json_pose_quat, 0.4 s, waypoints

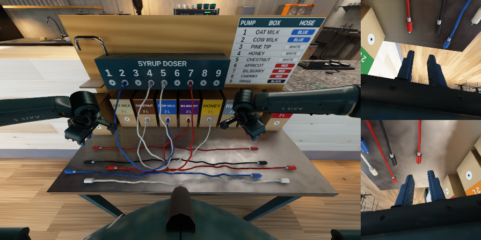R 455 -300 916, 12 -49 -86, 97 25 -1, 26. L 422 382 926, 8 50 -86, -99 14 -1, 26. Base. Head 0 41. Camera 113 1 1302, 75 0 -66, 0 -100 0
{"right": {"position": [0.455, -0.300, 0.916], "rotation": [0.203, 0.591, 0.763, -0.164], "gripper": 0.026}, "left": {"position": [0.422, 0.382, 0.926], "rotation": [0.203, -0.633, 0.727, 0.170], "gripper": 0.026}, "base": [0.000, 0.000, 0.000], "head": [0.001, 0.721]}

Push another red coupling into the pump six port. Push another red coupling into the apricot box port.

{"right": {"position": [0.461, -0.345, 0.859], "rotation": [0.185, 0.678, 0.687, -0.185]}, "left": {"position": [0.460, 0.400, 0.860], "rotation": [0.198, -0.650, 0.712, 0.177]}}
